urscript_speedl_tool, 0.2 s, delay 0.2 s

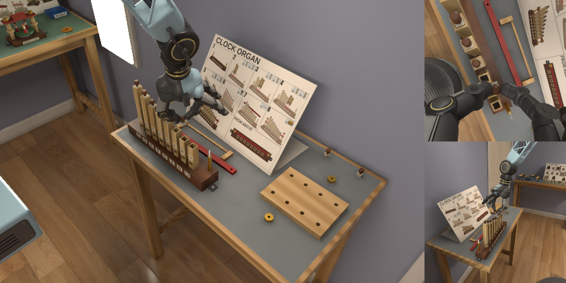R -87 597 749, -3 96 26, 94 -7 34, 11, tips 0 -17 176, 30 116 164, 0 18 178, -30 115 165. Camera 796, 0 68 73, 100 0 0

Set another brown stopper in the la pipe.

speedl(in_tool([0.000, -0.006, 0.003, 0.00, 0.00, 0.00]), a=5)
rq_move(255)
set_thumb([0.000, 0.000, 0.000])
set_index([0.000, 0.000, 0.000])
set_middle([0.000, 0.000, 0.000])
set_ring([0.000, 0.000, 0.000])
